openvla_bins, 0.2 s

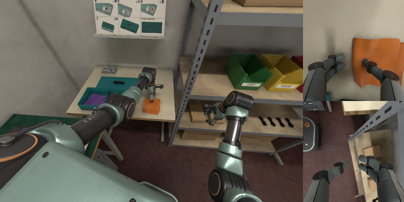R 326 94 695, -11 40 91, 22 -88 42, 24, tips 0 -21 146, 12 20 146, -12 20 147. L 8 -23 893, 10 60 80, -8 80 -59, 42, tips 0 30 146, 12 -29 146, -12 -29 146. Base. Head 22 50. Camera 1490, 0 -64 -77

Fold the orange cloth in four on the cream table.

128 128 128 128 128 128 49 128 128 128 128 128 128 128 128 128 128 126 124 128 128 128 80 128 128 128 128 128 128 128 128 128 128 128 128 128 128
